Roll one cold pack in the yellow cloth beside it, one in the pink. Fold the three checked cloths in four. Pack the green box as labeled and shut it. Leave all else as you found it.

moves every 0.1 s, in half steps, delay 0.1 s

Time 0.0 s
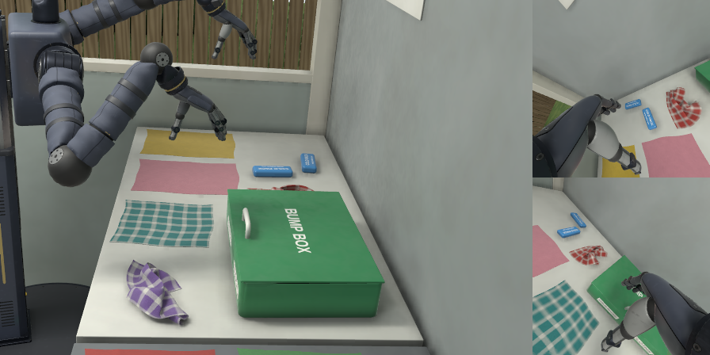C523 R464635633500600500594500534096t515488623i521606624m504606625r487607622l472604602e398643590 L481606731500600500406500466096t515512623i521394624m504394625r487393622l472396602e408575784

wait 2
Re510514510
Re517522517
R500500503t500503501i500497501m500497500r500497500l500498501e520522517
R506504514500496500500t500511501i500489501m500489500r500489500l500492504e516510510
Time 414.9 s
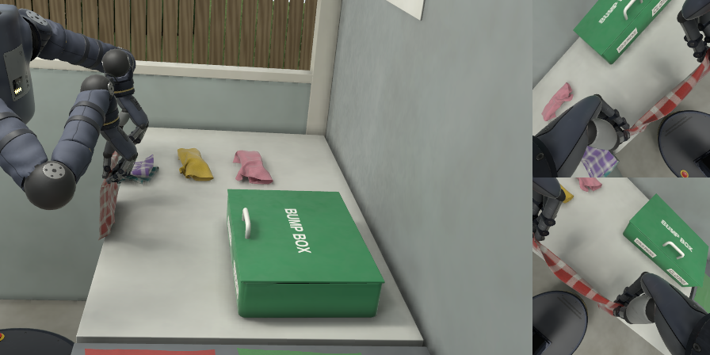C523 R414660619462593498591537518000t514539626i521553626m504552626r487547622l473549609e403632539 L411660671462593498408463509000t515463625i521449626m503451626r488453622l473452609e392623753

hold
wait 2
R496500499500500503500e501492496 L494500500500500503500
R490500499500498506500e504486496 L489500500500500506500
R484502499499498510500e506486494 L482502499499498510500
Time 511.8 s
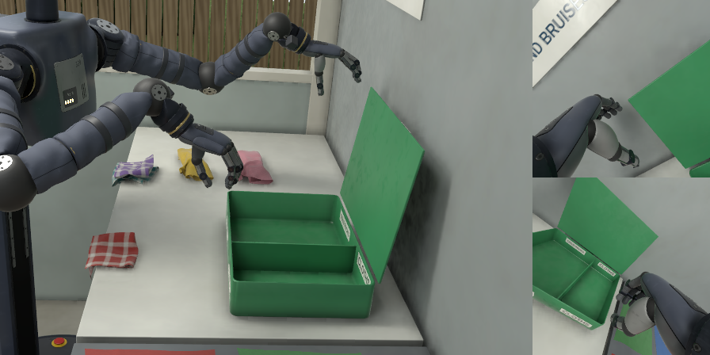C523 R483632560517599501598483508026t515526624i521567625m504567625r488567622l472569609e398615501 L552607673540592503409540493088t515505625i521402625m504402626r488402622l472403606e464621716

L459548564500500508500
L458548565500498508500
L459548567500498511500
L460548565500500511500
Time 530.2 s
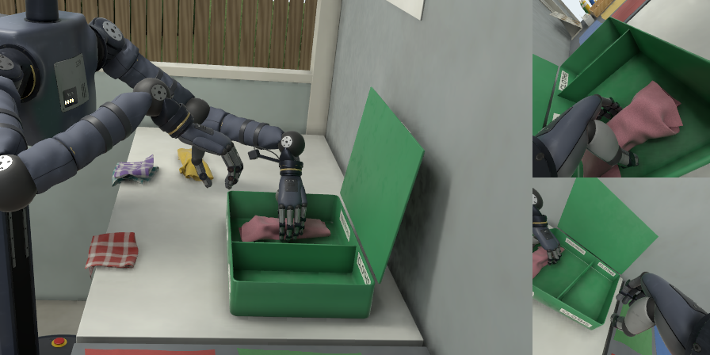C523 R483632560517599501598483508026t515526624i521567625m504567625r488567622l472569609e398615501 L523698643499600509493491599087t515504624i521402625m504402625r487402622l472402606e457644701

L500470500
L500462500
L499456501
L499448501
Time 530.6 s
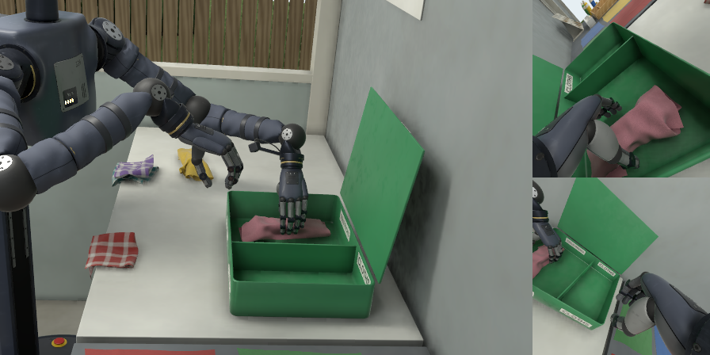C523 R483632560517599501598483508026t515526624i521567625m504567625r488567622l472569609e398615501 L524692642499600509492491599090t515506624i521401625m504401625r487401622l472401605e458642703

L500442500
L500436500e514474514
L500432503
L499436507500494500500
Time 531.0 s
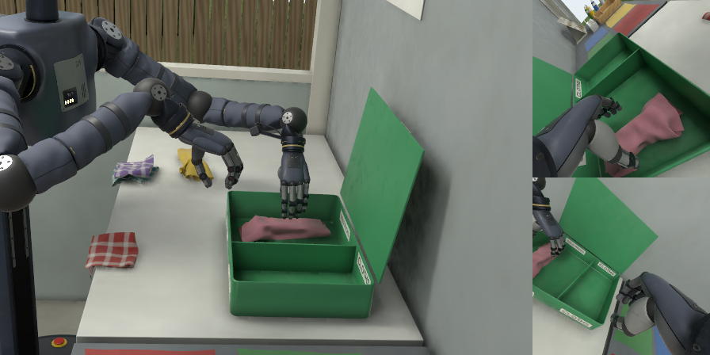C523 R483632560517599501598483508026t515526624i521567625m504567625r488567622l472569609e398615501 L523680643500600509492491599090t515506624i521401625m504401625r487401622l472401605e460639705

L497444514500488500500
L492452537500480500500
L486458559500470500500
L479464583499466501500
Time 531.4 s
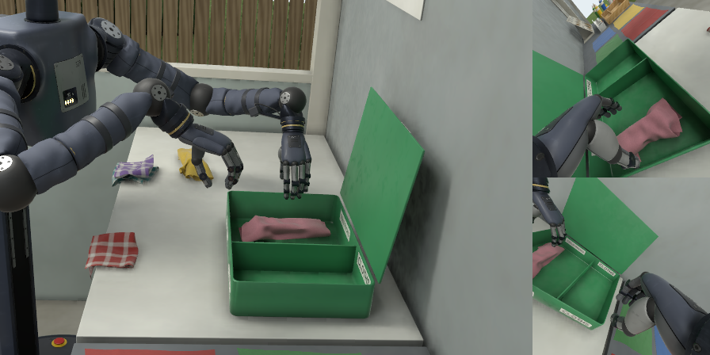C523 R483632560517599501598483508026t515526624i521567625m504567625r488567622l472569609e398615501 L523668646499600509484491598090t515506624i521401625m504401625r487401622l472401605e460635711

L475468596499466501500
L473478598501466501500
L472488591501466501500
L468496586500466500500
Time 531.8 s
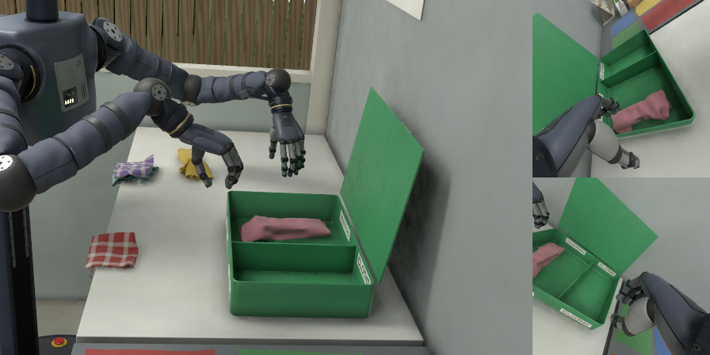C523 R482632560517599501598483508026t515526624i521567625m504567625r488567622l472569609e398615501 L518661665497600508460491591090t515506624i521401625m504401625r487401622l472401605e450633728

L465500583500466500500
L460502585500466503500
L458504585500466503500
L455504582500466500500
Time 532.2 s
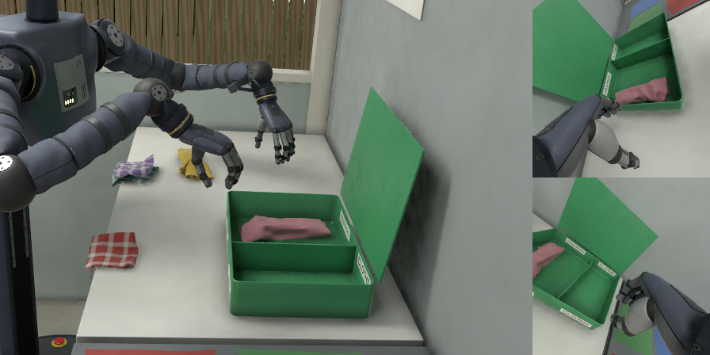C523 R483632560517599501598483508026t515526624i521567625m504567625r488567622l472569609e398615501 L510661684495600507438491578090t515506624i521401625m504401625r487401622l472401605e436628745

L453504578500468500500e427394571
L460502565500474500500e451352555
L469502545501480501500e479322533
L475502537501482501500e496324504
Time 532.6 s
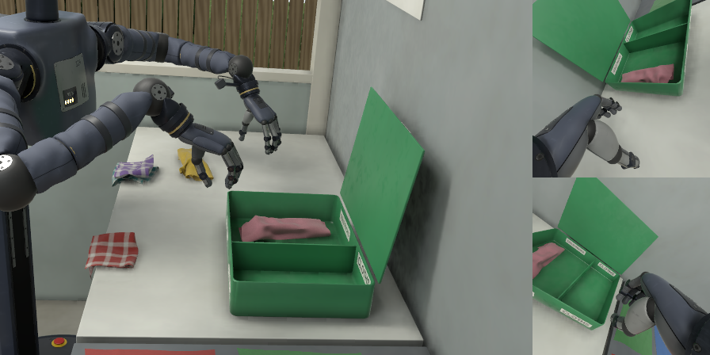C523 R482632560517599501598483508026t515526624i521567625m504567625r488567622l472569609e398615501 L501662700494600505422492562090t515506624i521401625m504401625r487401622l472401605e421606759

L475502537500482500500
L466502554500476500500
L453504567500470500500
L448506572500468500500
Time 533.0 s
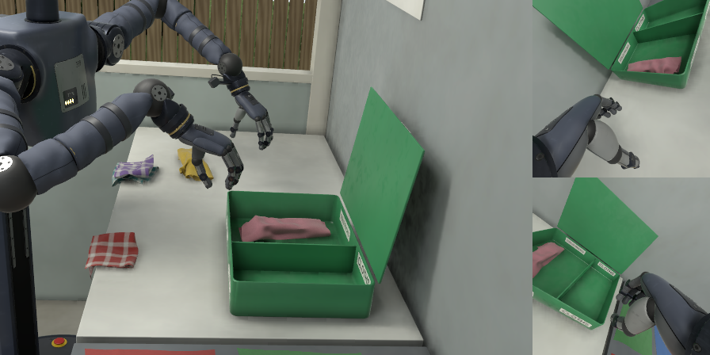C523 R483633560517599501598483508026t515526624i521567625m504567625r488567622l472569609e398615501 L495663708492600505414491550090t515506624i521401625m504401625r487401622l472401605e420574758

L446508568500468500500
L448512564500468500500
L451516561500470500500
L449522559501470501500
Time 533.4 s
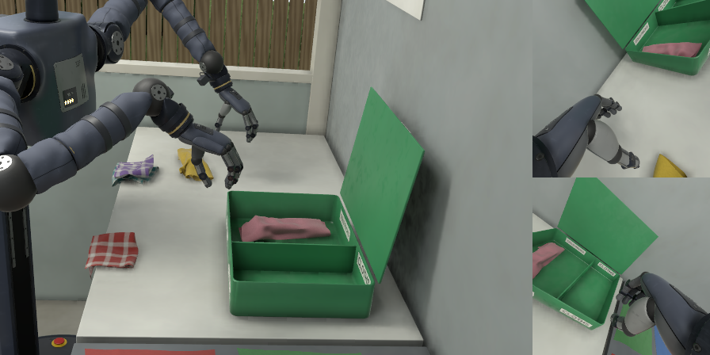C523 R482632560517599501598483508026t515526624i521567625m504567625r488567622l472569609e398615501 L483664723492600502404492528090t515506624i521401625m504401625r487401622l472401605e412560755

L446526559501470501500
L446530557501470501500
L445534552499470501500
L445536550500470500500
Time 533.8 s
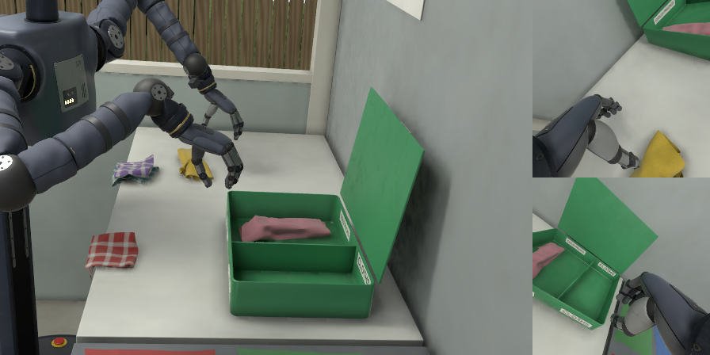C523 R482632560517599501598483508026t515526624i521567625m504567625r488567622l472569609e398615501 L472669736492600501401492506090t515506624i521401625m504401625r487401622l472401605e400563758

L443538548501472501500
L445540544501472501500
L449538540500474500500
L459530530500480500500
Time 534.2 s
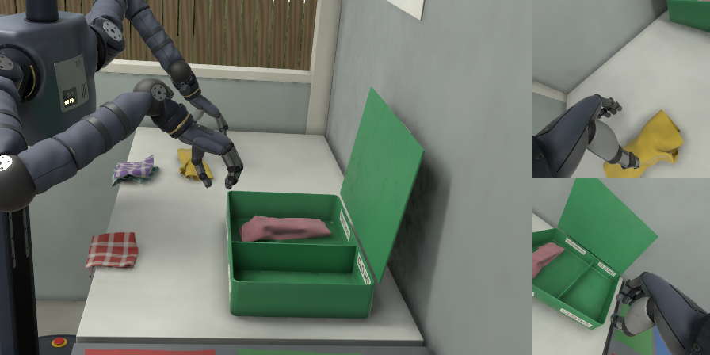C523 R482632560517599501598483508026t515526624i521567625m504567625r488567622l472569609e398615501 L461677746492600499402491485090t515506624i521401625m504401625r487401622l472401605e388569760

L470522521501486501500
L484514510501492501500
hold
hold
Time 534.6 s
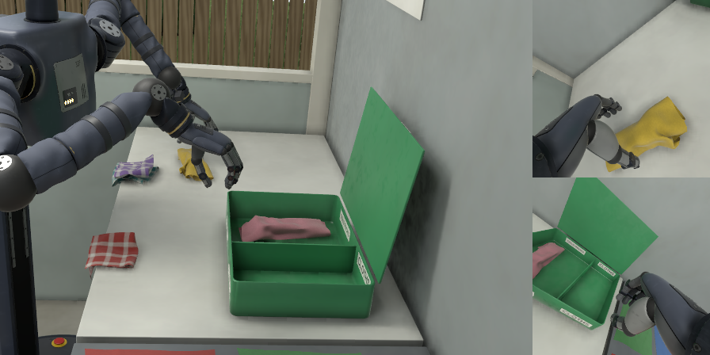C523 R482632560517599501598483508026t515526624i521567625m504567625r488567622l472569609e398615501 L454682750492600498404492474090t515506624i521401625m504401625r487401622l472401605e383573761

hold
L499508499
L499518499
L499530496
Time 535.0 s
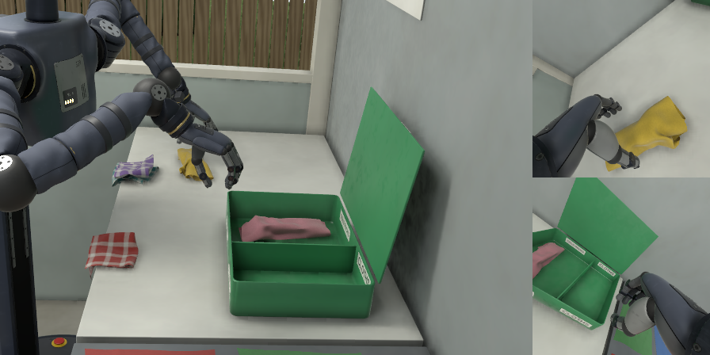C523 R482632560517599501598483508026t515526624i521567625m504567625r488567622l472569609e398615501 L454683750492600498404491473090t515506624i521401625m504401625r487401622l472401605e383574761

L499538496
L497540497
L499538499
L499536499
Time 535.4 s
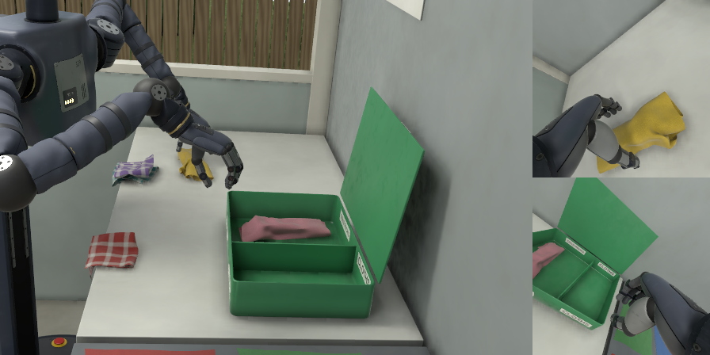C523 R483632560517599501598483508026t515526624i521567625m504567625r488567622l472569609e398615501 L454691749492600498404491474090t515506624i521401625m504401625r487401622l472401605e384580763

L500532500
L500526500
L500520500
L499514499
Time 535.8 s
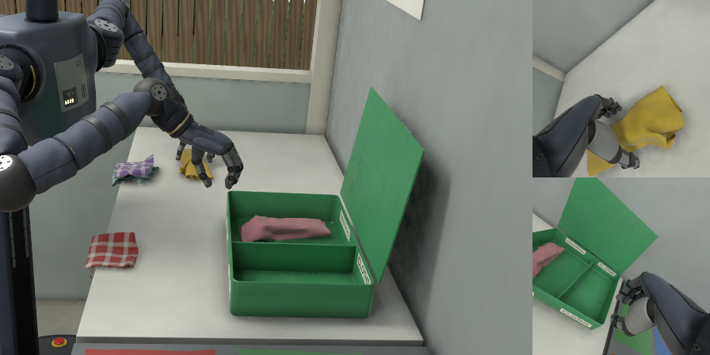C523 R483632560517599501598483508026t515526624i521567625m504567625r488567622l472569609e398615501 L454697749492600498404491473090t515506624i521401625m504401625r487401622l472401605e386586764

L500508500
hold
L500500500
hold
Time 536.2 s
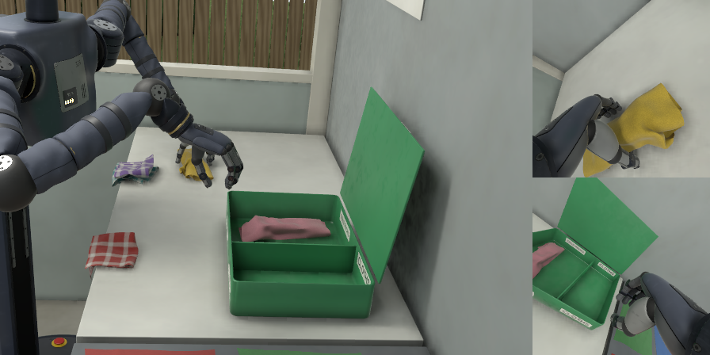C523 R483632560517599501598483508026t515526624i521567625m504567625r488567622l472569609e398615501 L453700749492600498404491473090t515506624i521401625m504401625r487401622l472401605e387587764

hold
Lt500491500i500509500m500509500r500507500l500504502
Lt500488500i500512500m500512500r500511500l500507503
Lt500489500i500512500m500512500r500511500l500508503
Lt500489500i500512500m500512500r500511500l500509503
Lt500488500i500512500m500512500r500511500l500512501
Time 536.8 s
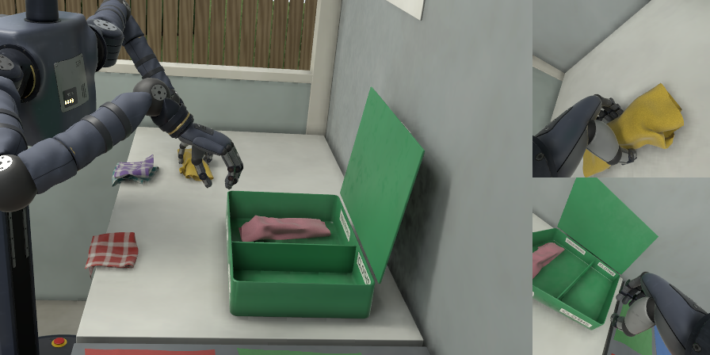C523 R482632560517599501598483508026t515526624i521567625m504567625r488567622l472569609e398615501 L453700749492600498404491473066t515494624i521413625m504413625r487412622l472408608e387587764

Lt500489500i500512500m500512500r500511500l500515501
Lt500490500i500511500m500511500r500512500
Lt500502500i500505500m500505500r500505500l500504500
Li500506500m500501500r500506499l500505500
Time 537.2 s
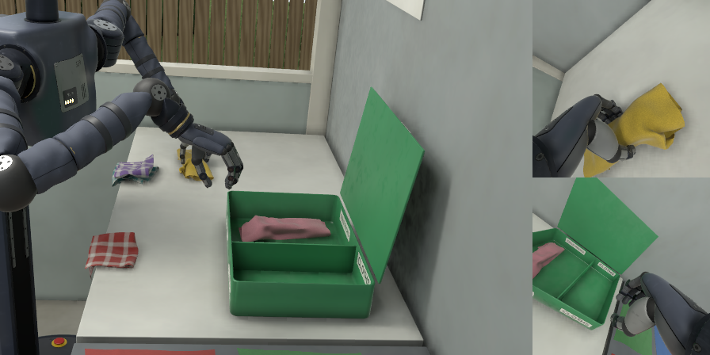C523 R483632560517599501598483508026t515526624i521567625m504567625r488567622l472569609e398615501 L453700749492600498404491474050t515489625i521424626m504424626r487424622l472424609e387587764

Lt500492499i500504499m500502499r500505499
Lt501483498i500508498m500504498
Lt501474496i500512497m500506498r500505500l500502500
Lm500506498
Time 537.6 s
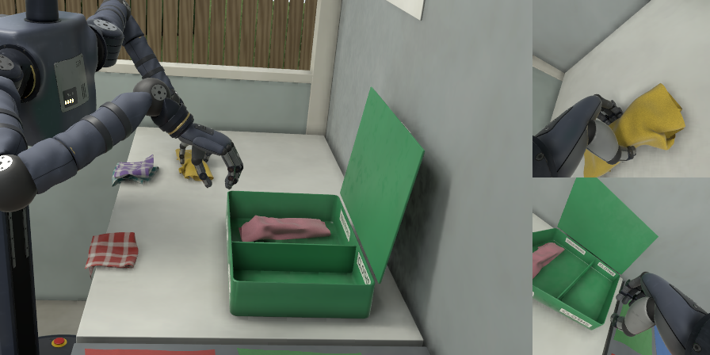C523 R483632560517599501598483508026t515526624i521567625m504567625r488567622l472569609e398615501 L453700749492600498404491473050t516490625i521425625m504425625r487426622l472428609e387587764

Lr501505499
Lm500507499l500501500
hold
Lt500475496
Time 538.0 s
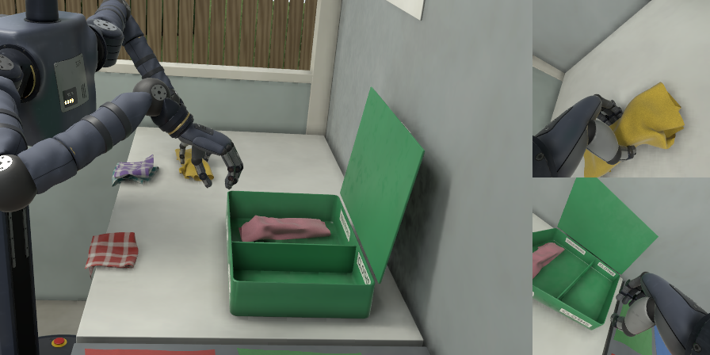C523 R482632560517599501598483508026t515526624i521567625m504567625r488567622l472569609e398615501 L453700749492600498404491474050t516489624i521424625m504425625r488427622l472429609e387587764

Li500514497l500501500
Lr500503499
hold
hold
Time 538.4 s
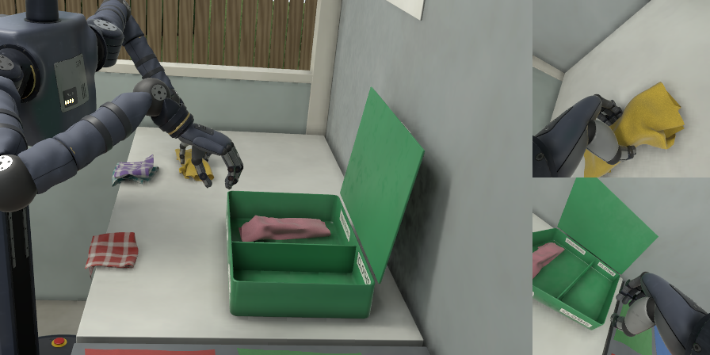C523 R483632560517599501598483508026t515526624i521567625m504567625r488567622l472569609e398615501 L453700749491600498404491473050t516489624i521424625m504425626r488427622l472430609e387587764

hold
hold
hold
hold
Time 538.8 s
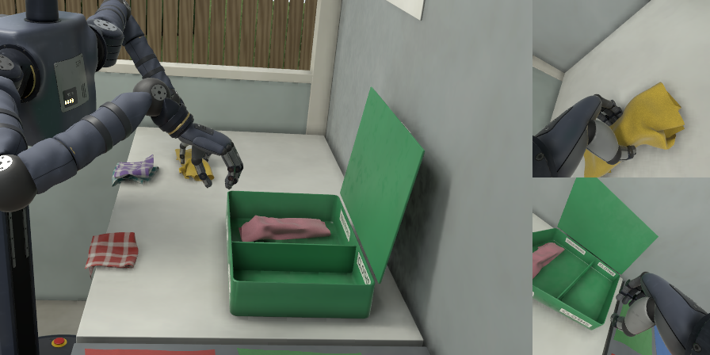C523 R483632560517599501598483508026t515526624i521567625m504567625r488567622l472569609e398615501 L453700749491600498404491474050t516489624i521424625m504425626r487427621l472430609e387587764

hold
hold
hold
hold
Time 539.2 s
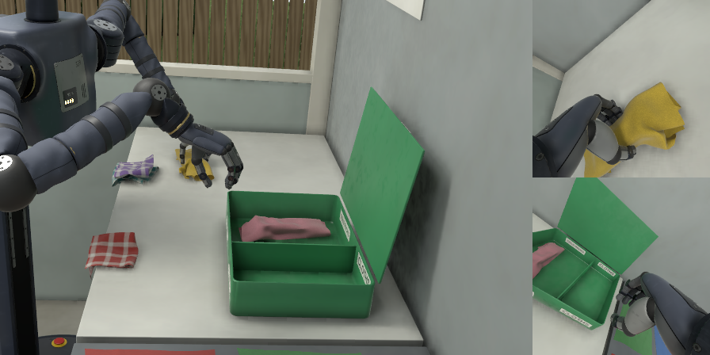C523 R482632560517599501598483508026t515526624i521567625m504567625r488567622l472569609e398615501 L453700749491600498404491474050t516489624i521424625m504425626r487427621l472430609e387587764

hold
hold
hold
hold
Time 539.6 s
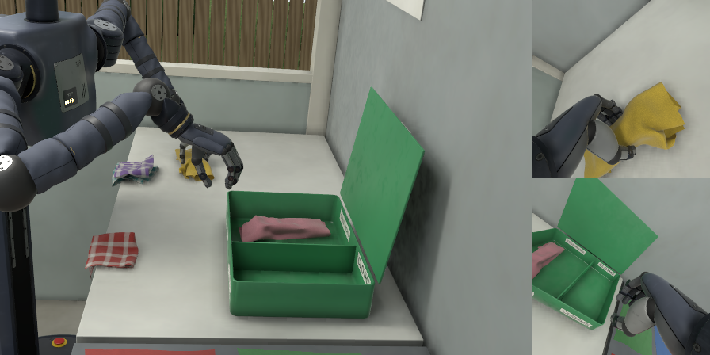C523 R482632560517599501598483508026t515526624i521567625m504567625r488567622l472569609e398615501 L453700749491600498404491474050t516489624i521424625m504425626r487427621l472430609e387587764

hold
hold
hold
hold
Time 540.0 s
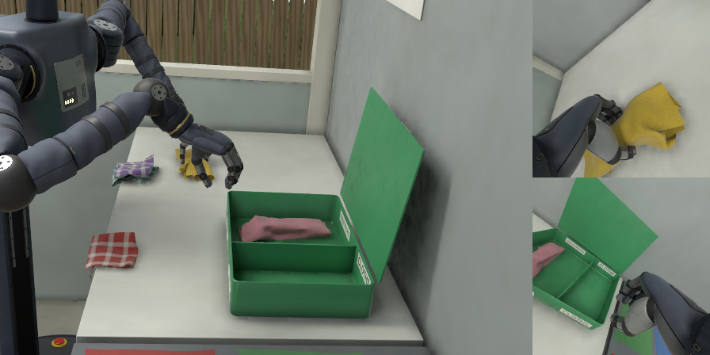C523 R482632560517599501598483508026t515526624i521567625m504567625r488567622l472569609e398615501 L453700749491600498404491474050t516489624i521424625m504425626r487427621l472430609e387587764

hold
hold
hold
hold
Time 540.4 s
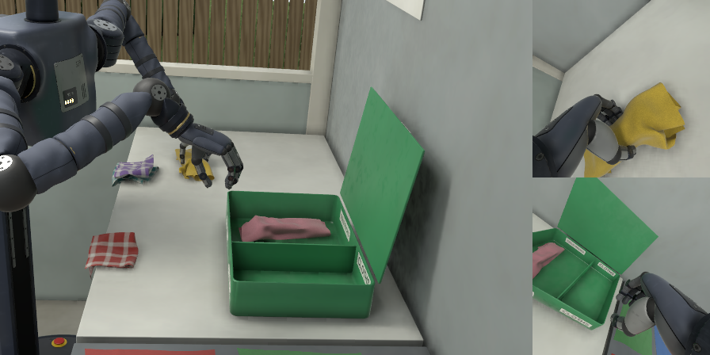C523 R483632560517599501598483508026t515526624i521567625m504567625r488567622l472569609e398615501 L453700749491600498404491474050t516489624i521424625m504425626r487427621l472430609e387587764

hold
hold
hold
hold
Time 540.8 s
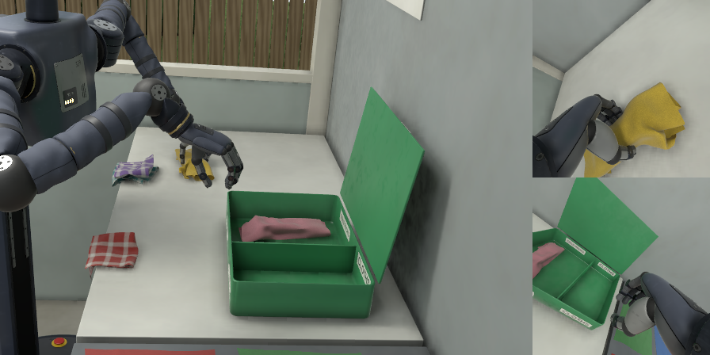C523 R483632560517599501598483508026t515526624i521567625m504567625r488567622l472569609e398615501 L453700749491600498404491474050t516489624i521424625m504425626r487427621l472430609e387587764

hold
hold
hold
hold
hold
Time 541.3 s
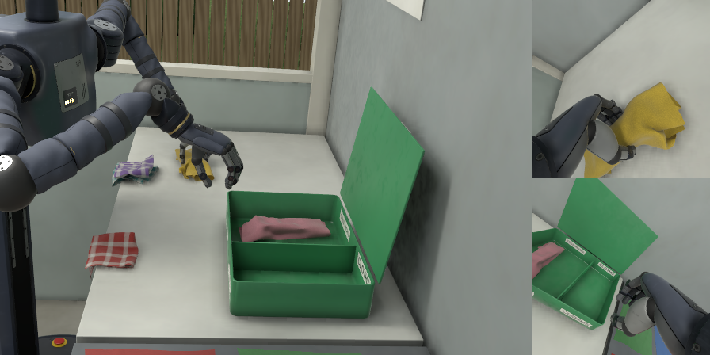C523 R483632560517599501598483508026t515526624i521567625m504567625r488567622l472569609e398615501 L453700749491600498404491474050t516489624i521424625m504425626r487428621l472430609e387587764

hold
hold
hold
hold
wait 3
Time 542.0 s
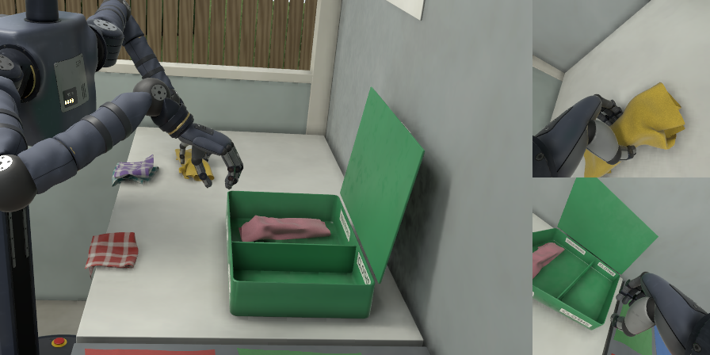C523 R482632560517599501598483508026t515526624i521567625m504567625r488567622l472569609e398615501 L453700749491600498404491473050t516489624i521424625m504425626r487428621l472430609e387587764

hold
hold
hold
hold
hold
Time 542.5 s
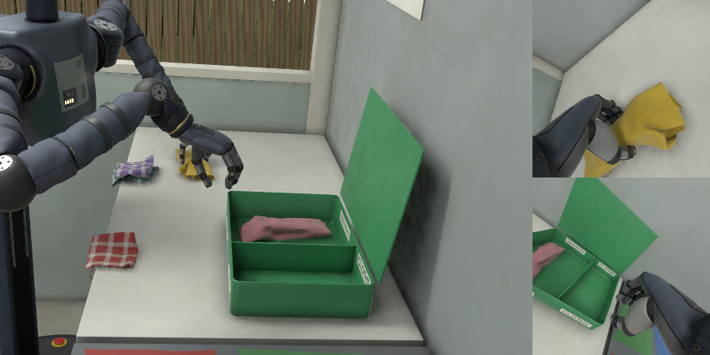C523 R482632560517599501598483508026t515526624i521567625m504567625r488567622l472569609e398615501 L453700749491600498404491474050t516489624i521424625m504425626r487428621l472430609e387587764

hold
hold
hold
hold
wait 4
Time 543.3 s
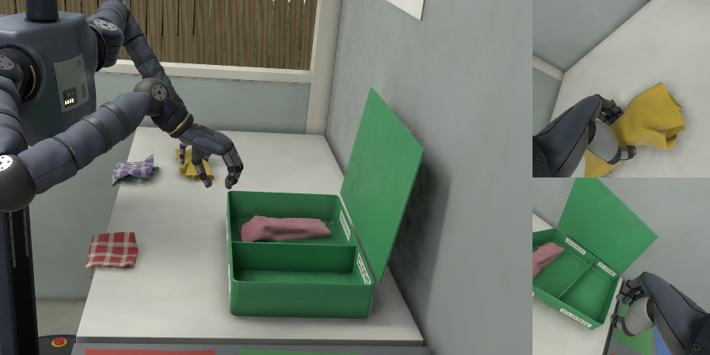C523 R483632560517599501598483508026t515526624i521567625m504567625r488567622l472569609e398615501 L453700749491600498404491474050t516489624i521424625m504425626r487428621l472430609e387587764

hold
hold
hold
hold
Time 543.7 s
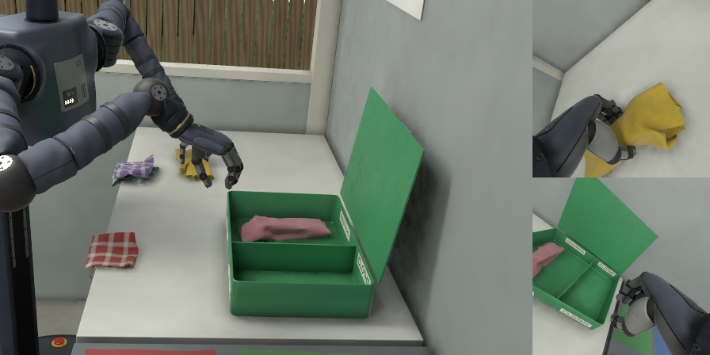C523 R482632560517599501598483508026t515526624i521567625m504567625r488567622l472569609e398615501 L453700749491600498404491473049t516489624i521424625m504425626r487428621l472430609e387587764

hold
hold
hold
hold
hold
